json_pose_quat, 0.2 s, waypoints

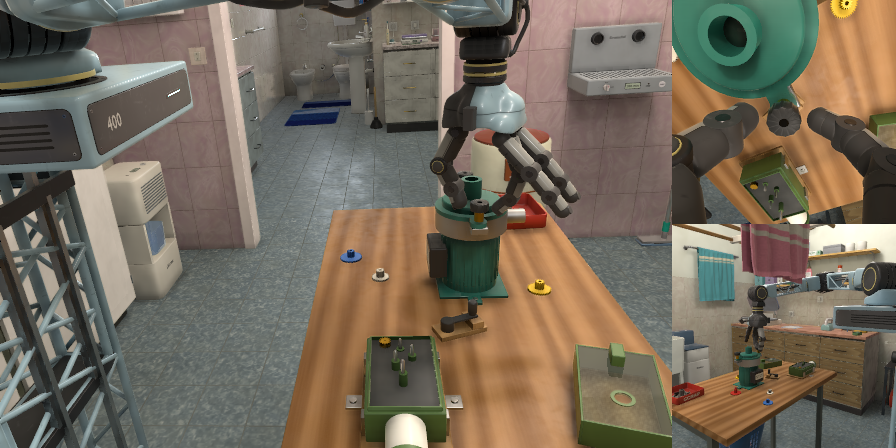R 641 111 191, 0 0 -100, 87 -49 0, 39, tips 0 -33 176, 30 125 156, 0 30 178, -30 125 157. Base. Camera 486 -658 488, -8 92 -39, 100 6 -7
{"arm": {"position": [0.641, 0.111, 0.191], "rotation": [0.002, 0.864, 0.504, -0.001], "gripper": 0.039, "thumb": [0.000, -0.033, 0.176], "index": [0.030, 0.125, 0.156], "middle": [0.000, 0.030, 0.178], "ring": [-0.030, 0.125, 0.157]}, "base": [0.000, 0.000, 0.000]}

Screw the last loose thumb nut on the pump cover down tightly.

{"arm": {"position": [0.641, 0.110, 0.191], "rotation": [0.002, 0.763, 0.647, -0.001], "gripper": 0.037, "thumb": [0.000, -0.032, 0.176], "middle": [0.000, 0.029, 0.179], "ring": [-0.030, 0.125, 0.156]}}
